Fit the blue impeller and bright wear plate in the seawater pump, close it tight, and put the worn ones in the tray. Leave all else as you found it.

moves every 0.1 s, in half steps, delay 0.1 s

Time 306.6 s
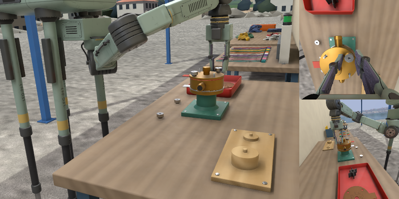C516 R559541505500600500594500465034e481506466

R500500502500378500500e500498500
R500500500500382500500e498492502
R500500500500378500500e500502500
R500500498500378500500e502502500
R500500500500378500500e502502500
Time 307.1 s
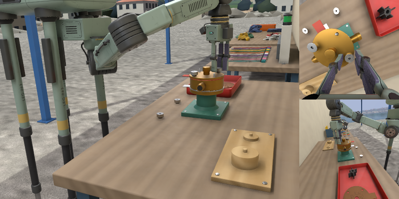C516 R559541505500600500572500569034e481506466

R500500500500378500500
R500500500500386500500e500500500
R500500500500428500500
R500498500500472500500e493484503
hold
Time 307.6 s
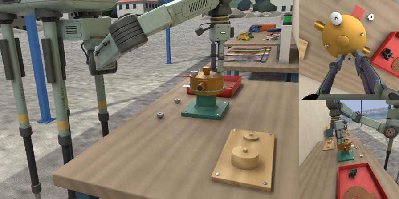C516 R559540505500600500493500600034e482506466

hold
R500500500500512500486
R500500500500528500500
R500500500500566500500
R500500500500600500500
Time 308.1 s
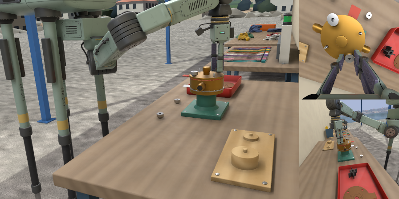C516 R559541505500600500508500600025e481505467

R498500500500620500500
R498500500498622500500
R500500500500624502500e497482508
R500500500500622500500e502504498
R500500500500622500500e502502500
